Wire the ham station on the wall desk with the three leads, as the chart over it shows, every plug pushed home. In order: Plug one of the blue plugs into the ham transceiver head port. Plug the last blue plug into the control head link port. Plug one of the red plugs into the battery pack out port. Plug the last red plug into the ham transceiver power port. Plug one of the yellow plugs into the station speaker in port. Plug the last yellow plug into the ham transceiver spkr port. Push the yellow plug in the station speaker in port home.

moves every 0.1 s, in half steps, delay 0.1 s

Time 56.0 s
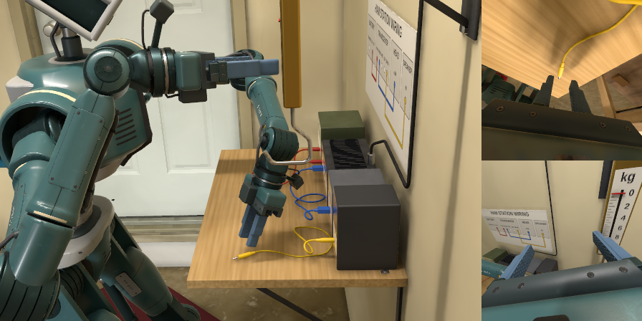C524 R505549440596507529529483406110e422605389 L491657491463592484539500408030e498585571

hold
L494508499
L490518498
L486532499500502500500
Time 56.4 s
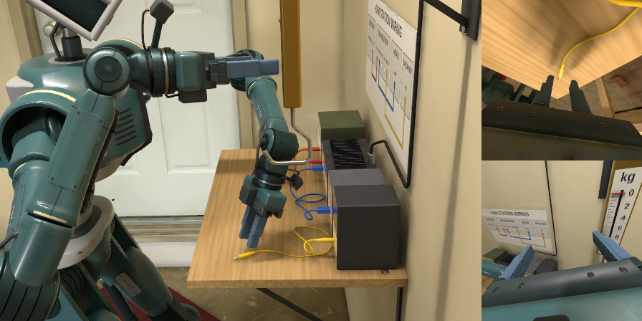C524 R505549440596507529529483406110e422605389 L491658491463592484539500408030e498585571

L488538499
L492534500
L498524500
hold
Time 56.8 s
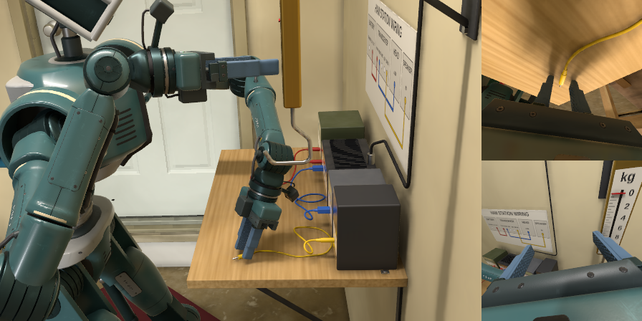C524 R505549440596507529529483406110e422605389 L488665491463592485538500408030e498589570

L500504500
hold
hold
L500504500500500498470
hold
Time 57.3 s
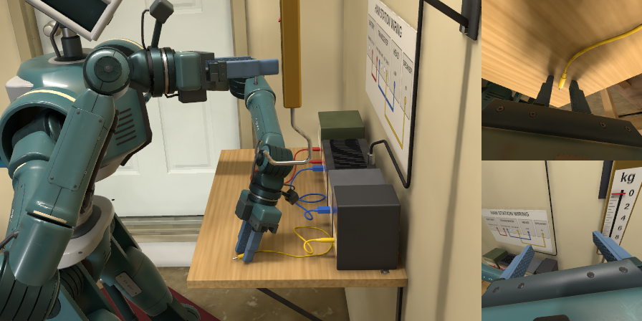C524 R504549441596506529529483406110e422605389 L488666491463592485538500408030e498589569

hold
hold
L501502494498500500500
hold
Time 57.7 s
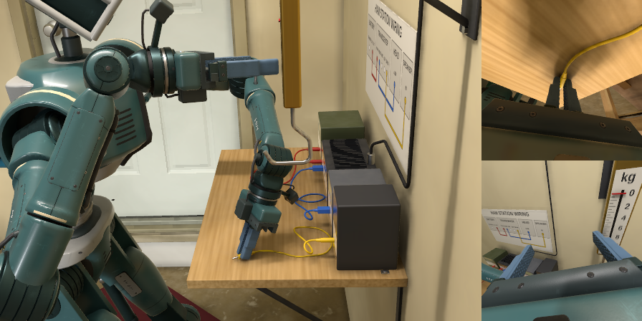C524 R505549441596507529529483406110e422605389 L489666491464592485538500408008e498589569

L502492502500504500500
L504472511500510502500
L509458524500532502500
L518458541500566500500
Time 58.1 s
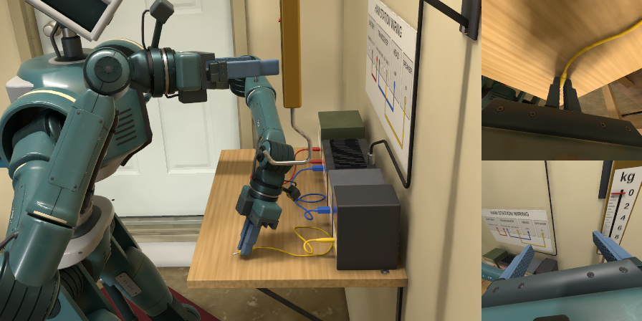C524 R505549440596507529529483406110e422605389 L489662492462592487533500406008e498588570

L523468554500590500500
L527476557502598500500
L530482560502600500500
L532486560502600500500
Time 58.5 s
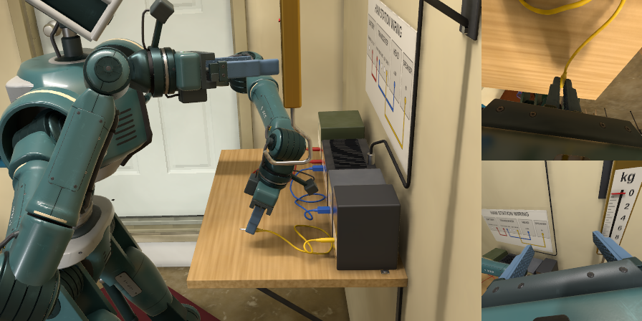C524 R505549441596507529529483406110e422605389 L494656503462592512471500404008e498585568

L536492561502598500500
L538494559502600498500
L539494557500600498500e501472515
L541496556502598500500e501472523
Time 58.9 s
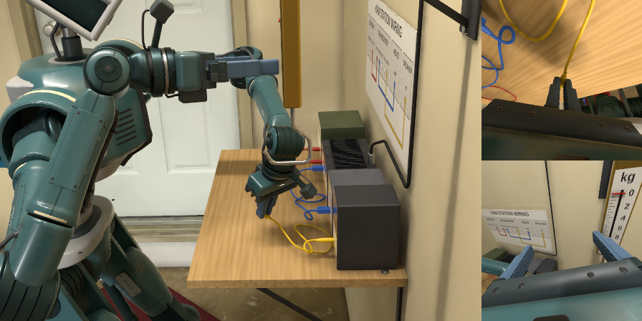C524 R505549440596507529529483406110e422605389 L501655514476592532420500440008e498582567

L544498554502598500500e501474533
L544500552502600500500e500470539
L544500550502598500500e499472553
L545500548502598500500e497474561
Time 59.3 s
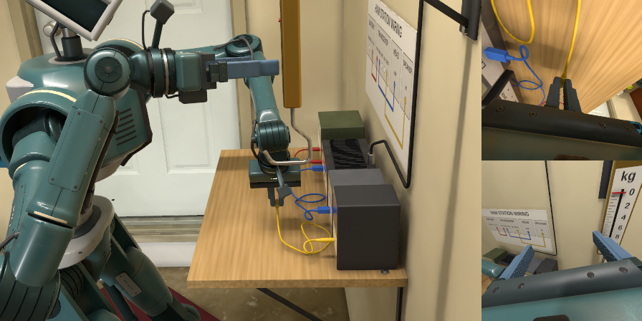C524 R505549440596507529529483406110e422605389 L511654527507591540401500516008e498576573

L545502547500598500500e494474568
L544502542500598500500e489476578
L545502540502598500500
L545504538502598500500
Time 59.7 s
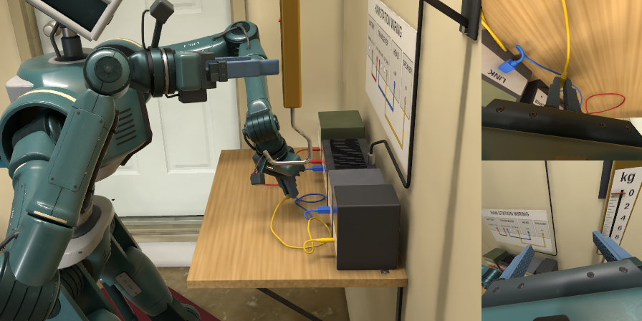C524 R505549440596506529530483406110e422605389 L520655536531592525436500577008e497571587

L544504534502594500500
L539504529502584500500
L535502520502564500500
L532500513500540500500
